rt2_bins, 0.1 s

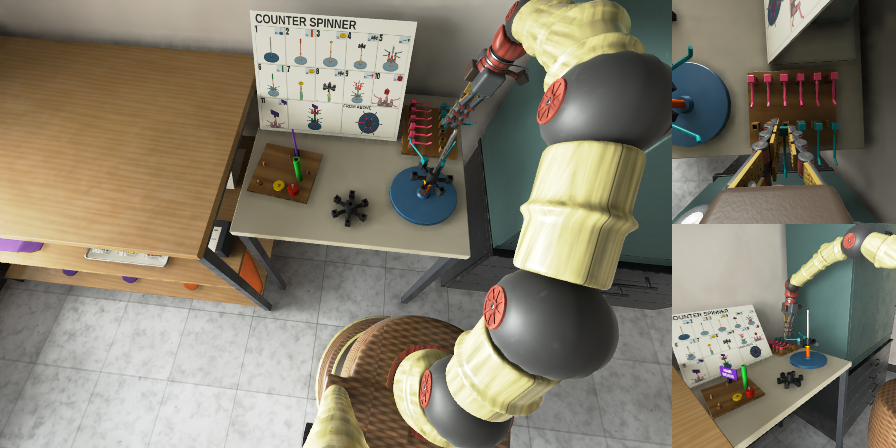R 723 42 88, -2 20 -98, 99 12 0, 12. Base. Camera 39 206 734, 40 10 -91, 24 -97 0

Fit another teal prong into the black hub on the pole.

0 115 128 140 128 128 128 255 128 128 128
